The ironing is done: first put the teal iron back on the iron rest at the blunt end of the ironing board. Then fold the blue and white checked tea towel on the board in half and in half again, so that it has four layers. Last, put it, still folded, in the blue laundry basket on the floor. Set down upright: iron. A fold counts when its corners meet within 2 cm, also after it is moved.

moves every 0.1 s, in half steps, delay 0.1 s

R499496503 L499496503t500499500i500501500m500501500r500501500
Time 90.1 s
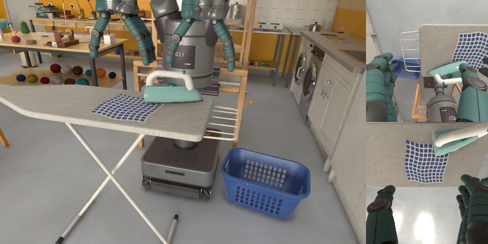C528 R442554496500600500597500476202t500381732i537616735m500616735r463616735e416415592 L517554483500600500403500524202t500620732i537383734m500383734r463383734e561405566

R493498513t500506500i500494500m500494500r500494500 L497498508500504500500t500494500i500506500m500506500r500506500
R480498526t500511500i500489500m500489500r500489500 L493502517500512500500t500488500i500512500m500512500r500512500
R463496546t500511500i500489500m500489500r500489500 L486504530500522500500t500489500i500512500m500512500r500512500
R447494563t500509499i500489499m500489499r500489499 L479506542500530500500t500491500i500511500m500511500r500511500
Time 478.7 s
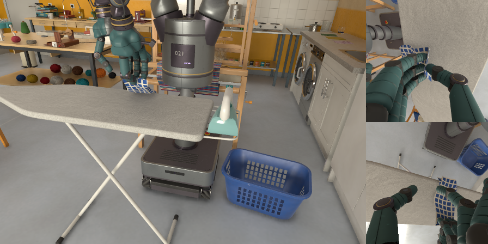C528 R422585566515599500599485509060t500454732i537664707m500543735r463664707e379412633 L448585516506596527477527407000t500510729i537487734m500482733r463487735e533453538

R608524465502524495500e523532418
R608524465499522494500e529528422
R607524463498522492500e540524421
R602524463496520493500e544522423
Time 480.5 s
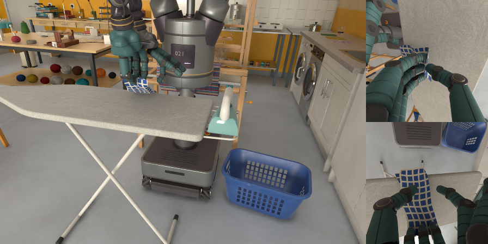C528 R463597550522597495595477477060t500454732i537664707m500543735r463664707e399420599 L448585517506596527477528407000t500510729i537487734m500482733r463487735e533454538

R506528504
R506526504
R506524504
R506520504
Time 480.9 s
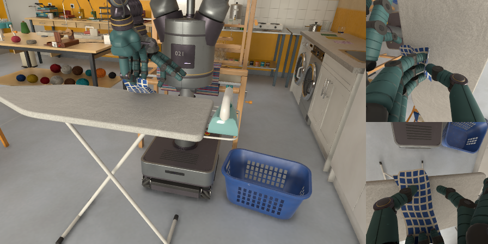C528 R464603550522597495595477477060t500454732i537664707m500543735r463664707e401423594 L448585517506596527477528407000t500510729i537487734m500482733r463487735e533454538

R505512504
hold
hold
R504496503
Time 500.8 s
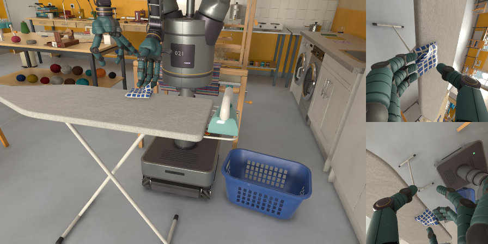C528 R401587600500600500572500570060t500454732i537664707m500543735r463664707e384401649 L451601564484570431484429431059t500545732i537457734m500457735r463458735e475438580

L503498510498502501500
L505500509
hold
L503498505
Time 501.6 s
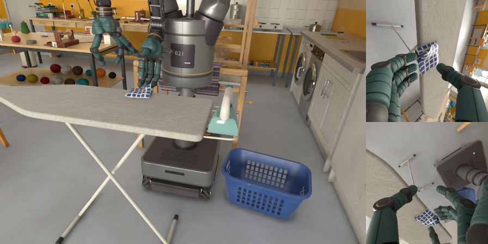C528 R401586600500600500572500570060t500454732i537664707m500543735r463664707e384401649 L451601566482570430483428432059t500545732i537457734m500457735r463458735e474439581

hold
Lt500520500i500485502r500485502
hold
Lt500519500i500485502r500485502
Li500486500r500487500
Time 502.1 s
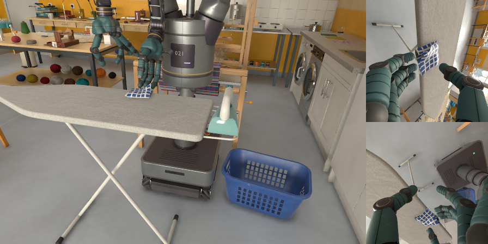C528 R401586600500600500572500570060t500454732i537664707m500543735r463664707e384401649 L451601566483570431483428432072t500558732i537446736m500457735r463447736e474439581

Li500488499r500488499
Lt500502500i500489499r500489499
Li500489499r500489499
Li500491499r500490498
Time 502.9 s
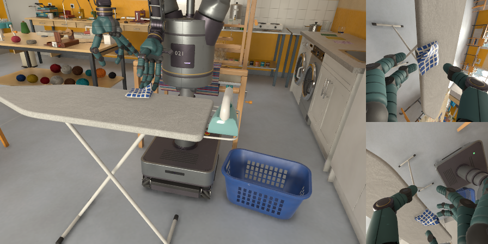C528 R401586600500600500572500570060t500454732i537664707m500543735r463664707e384401649 L451601566483570431483428432081t500567732i537423735m500457735r463422734e474439581

hold
L508500503501494506500
L514506502503488510500
L520510503505484513500
L521512502506484515500
L522512504506484517500
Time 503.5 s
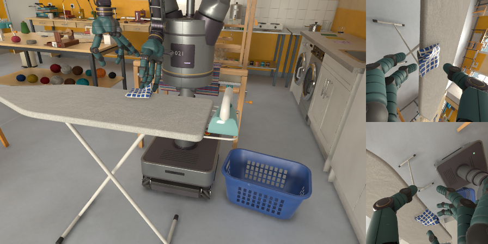C528 R401586600500600499572500570060t500454732i537664707m500543735r463664707e384401649 L453603566483570431492429430081t500567732i537423735m500457735r463422734e474441579

L522512504506484517500
L522512504506482517500
L523512502506482517500
L521512501506484515500
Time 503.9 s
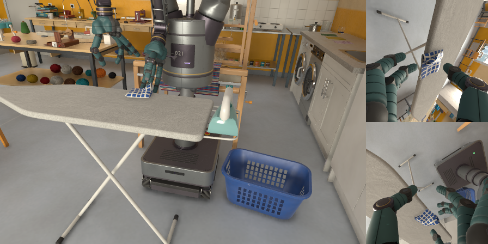C528 R401586600500600499572500570060t500454732i537664707m500543735r463664707e384401650 L457606567483571432509432427081t500567732i537423735m500457735r463422734e477446573

L519512502505486513500
L515508499504488512500
L512506496503490510500
L507504492502492508500
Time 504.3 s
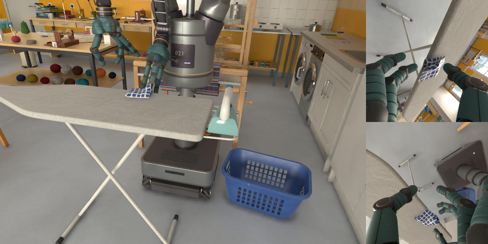C528 R401586600500600499572500570060t500454732i537664707m500543735r463664707e384401650 L461608566483572433524437426081t500567732i537423735m500457735r463422734e480450568

L506504490501494506500
L503502489501494506500
L503502489501494506500
L505502488503494505500
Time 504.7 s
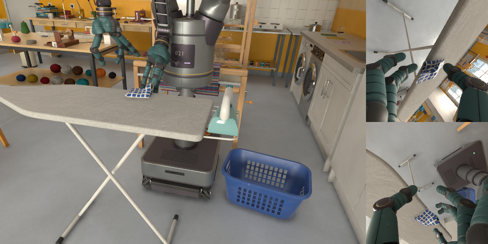C528 R401586600500600499572500570060t500454732i537664707m500543735r463664707e384401650 L461610564483572433531439427081t500567732i537423735m500457735r463422734e483453565

L505502488503494505500
L505502488501494506500
L504502491501494506500
hold
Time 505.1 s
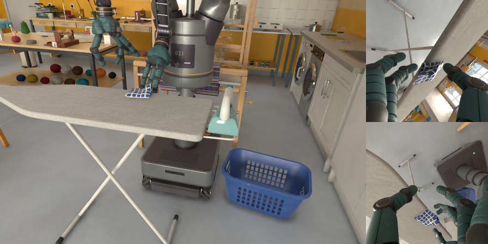C528 R401586600500600499572500570060t500454732i537664707m500543735r463664707e384401650 L462611562483572433536441428081t500567732i537423735m500457735r463422734e485453563

L502498499
hold
hold
Lt500481500m500506502
hold
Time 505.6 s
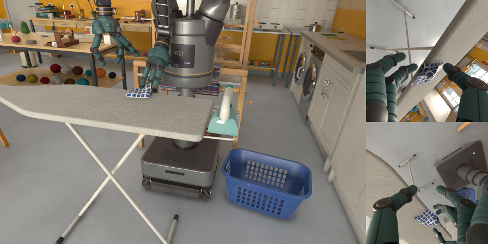C528 R401586600500600500572500570060t500454732i537664707m500543735r463664707e384401650 L462611561483572433538442428077t500564732i537423735m500458735r463422734e486454562

Lt500482500m500506502
Lt500484500m500508501
Lm500509500
Lm500510499
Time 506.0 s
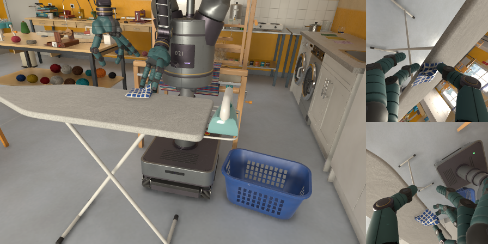C528 R401586600500600500572500570060t500454732i537664707m500543735r463664707e384401650 L462611561483572433538442428050t500544732i537423735m500466737r463422734e486454562

Lm500510499
Lm500510499
Lm500510498
Lm500508498
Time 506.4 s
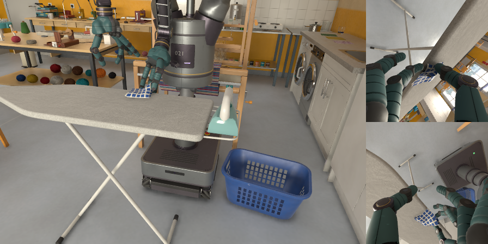C528 R401586600500600500572500570060t500454732i537664707m500543735r463664707e384401650 L462611561483572433538442428033t500539732i537423735m500478736r463422734e486454562

Lm500505499
hold
hold
hold
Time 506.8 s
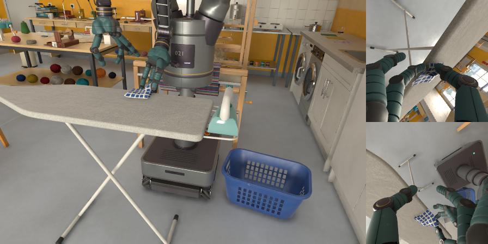C528 R401586600500600500572500570060t500454732i537664707m500543735r463664707e384401650 L462611561483572433538442428026t500539732i537423735m500484735r463422734e486454562

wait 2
Lt500488501m500513494
Lt500481497
Lt500480496m500512495
Lt500480494m500507495
Lt500481495
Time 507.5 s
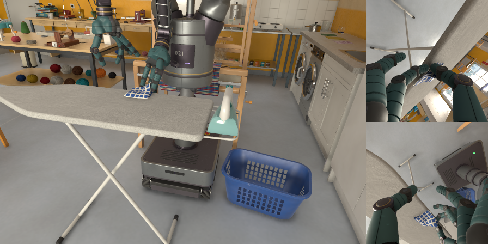C528 R401586600500600500572500570060t500454732i537664707m500543735r463664707e384401650 L462611561483572433538442428001t500524731i537423735m500495730r463422735e486454562

Lt500481494
Lt500481494m500510495
Lt500480493m500512494
hold
hold
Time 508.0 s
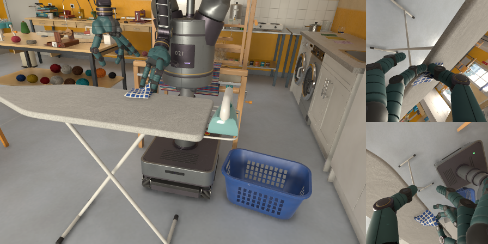C528 R401586600500600500572500570060t500454732i537664707m500543735r463664707e384401650 L462611561483572433538442428000t500516730i537423735m500487731r463422734e485454562

Lm500514494
Lm500514494
hold
Lm500514494
Lt500509501m500489503
Lt500515502m500492501
Lt500515502m500491501
Lt500516502m500492500
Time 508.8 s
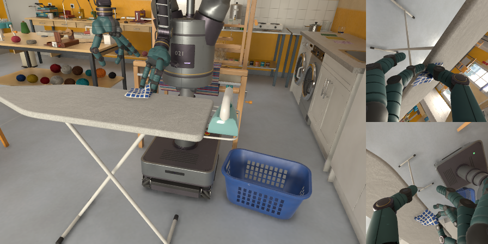C528 R401587600500600500572500570060t500454732i537664707m500543735r463664707e384401650 L462611561483572433538442428015t500522731i537423735m500478733r463422734e485454562

Lt500516502m500491501
Lt500516501m500490501
Lt500516501m500490501
Lt500516500m500490501
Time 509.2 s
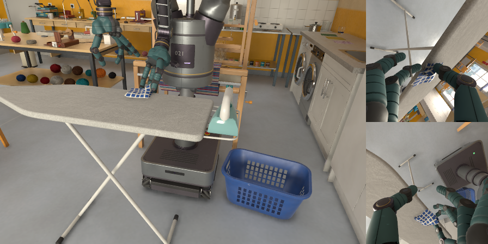C528 R401586600500600500572500570060t500454732i537664707m500543735r463664707e384401650 L462611561483572433538442428044t500540732i537423735m500467734r463422734e486454562

Lt500517500m500490500
Lt500516499m500490500
Lm500491500
hold
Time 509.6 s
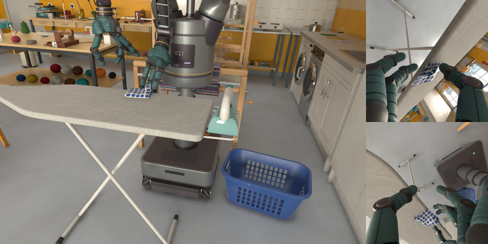C528 R401586600500600500572500570060t500454732i537664707m500543735r463664707e384401650 L462611561483572433538442428072t500557732i537423735m500457734r463422734e486454562

hold
hold
L506488508500504496500
L508478516502510490500
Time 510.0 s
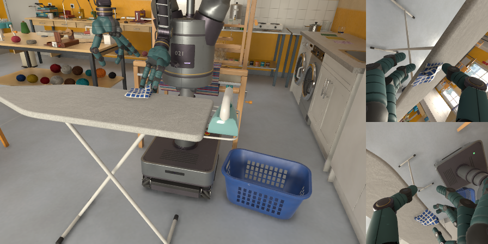C528 R401587600500600500572500570060t500454732i537664707m500543735r463664707e384401650 L462611561483572433537442428083t500562732i537423735m500451735r463422734e485453562

L509470522503514487500
L510468524503516485500
L510468524502516483500
L506470524502518483500
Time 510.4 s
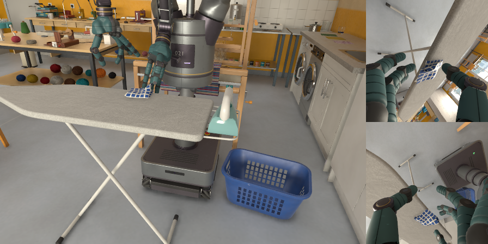C528 R401586600500600500572500570060t500454732i537664707m500543735r463664707e384401650 L464605566484575436523440423083t500563732i537423735m500451735r463422734e486444566

L498478521502518483500
L488488520502518483500
L481496516501516484500
L478500514502518486500
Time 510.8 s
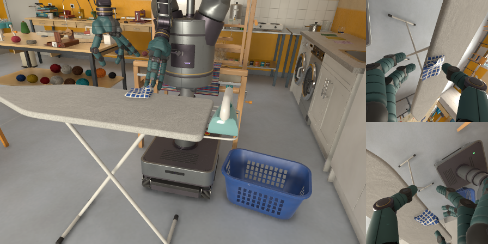C528 R401586600500600500572500570060t500454732i537664707m500543735r463664707e384401650 L462603569484578439507440421083t500563732i537423735m500451735r463422734e486438569

L476500515502518486500
L478498514502518486500
L479500515502518486500
L480504515503516487500
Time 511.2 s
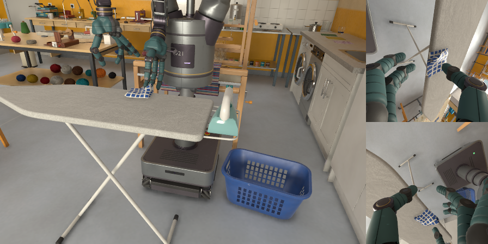C528 R401587600500600500572500570060t500454732i537664707m500543735r463664707e384401649 L457604572486580441490440421083t500563732i537423735m500451735r463422735e482435575

L481512512500512491500
L485522510500506496500
L488526508
L492524506
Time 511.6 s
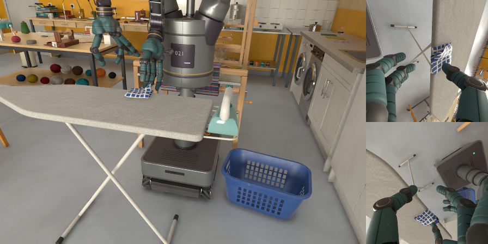C528 R401586600500600500572500570060t500454732i537664707m500543735r463664707e384401649 L453608574486581443481441421083t500563732i537423735m500451735r463422735e477437578

L497514504
L499504503
hold
hold
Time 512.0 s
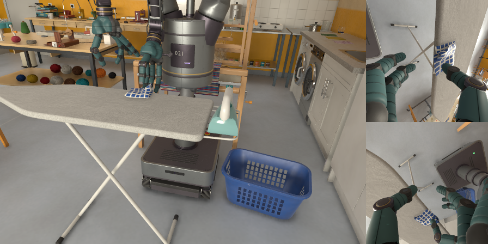C528 R401586600500600500572500570060t500454732i537664707m500543735r463664707e384401649 L452610575486581443481441421083t500563732i537423735m500451735r463422735e476440578

hold
L511500499
L518504500
L524508499
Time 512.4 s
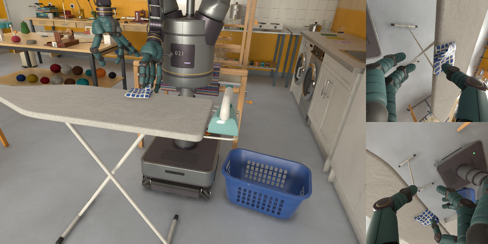C528 R401587600500600500572500570060t500454732i537664707m500543735r463664707e384401649 L454611574486581443481441421083t500563732i537423735m500451735r463422735e476440577

L522508500
L521508498e505514484
L520506499e507512483
L520504499
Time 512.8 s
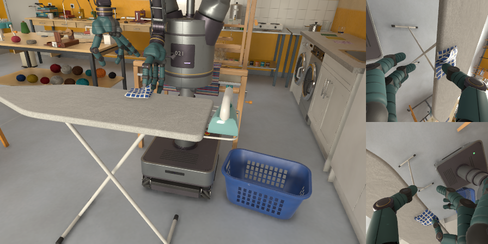C528 R401586600500600499572500570060t500454732i537664707m500543735r463664707e384401650 L457613574486581443481441421083t500563732i537423735m500451735r463422735e477442576

L518504500
L520504499
L519504497
L519504497
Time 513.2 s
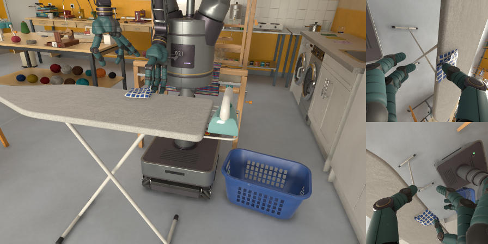C528 R401586600500600499572500570060t500454732i537664707m500543735r463664707e384401650 L461614573486581443481441421083t500563732i537423735m500451735r463422735e478445573

L517504498
L513502500
hold
hold
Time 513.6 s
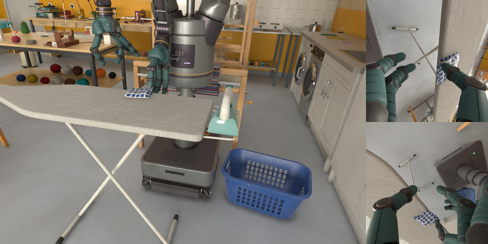C528 R401586600500600500572500570060t500454732i537664707m500543735r463664707e384401650 L463615573486581443481441421083t500563732i537423735m500451735r463422735e478446572

hold
L501496502
hold
L501496502
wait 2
L507500501
L511502499
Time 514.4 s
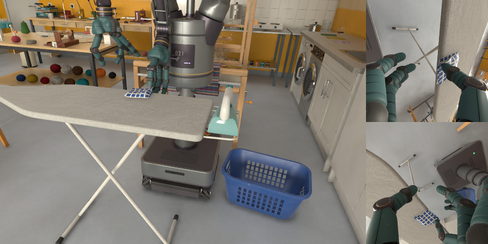C528 R401586600500600500572500570060t500454732i537664707m500543735r463664707e384401650 L463615573486581443481441421083t500563732i537423735m500451735r463422735e478446572

L515502499
L512502498
L511500499
hold
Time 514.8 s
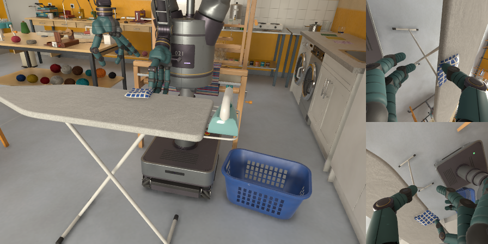C528 R401586600500600500572500570060t500454732i537664707m500543735r463664707e384401650 L465616573486581443481441421083t500563732i537423735m500451735r463422735e478447571

hold
hold
L501478502504500498500
L499460498508500498500
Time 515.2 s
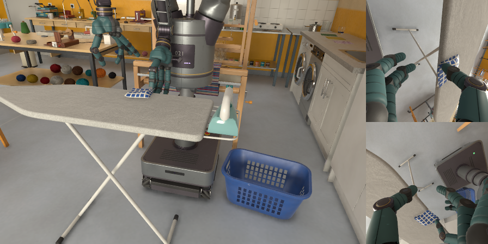C528 R401587600500600500572500570060t500454732i537664707m500543735r463664707e384401650 L465616572486581443481441421083t500563732i537423735m500451735r463422735e478447571

L495446494514500497500
L490448489518500495500
L480452479522500495500
L472460472528500493500
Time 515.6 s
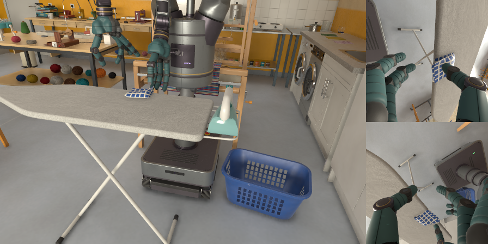C528 R401586600500600500572500570060t500454732i537664707m500543735r463664707e384401650 L463606571488587453479451415083t500563732i537423735m500451735r463422735e492428570

L466464466530500493500
L462464466530498493500
L463466467529498494500
L465468471525500496500e536472500
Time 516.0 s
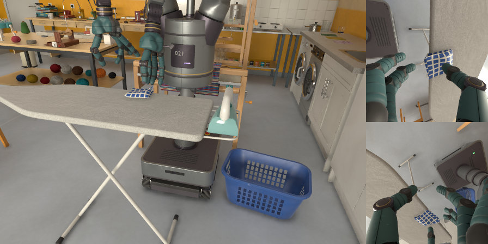C528 R401587600500600500572500570060t500454732i537664707m500543735r463664707e384401650 L456600564494596472477471407083t500563732i537423735m500451735r463422735e503414574

L467472470523500497500e551502464
L468476469525500496500
L472484467527500495500e559542431
L473490469527500495500
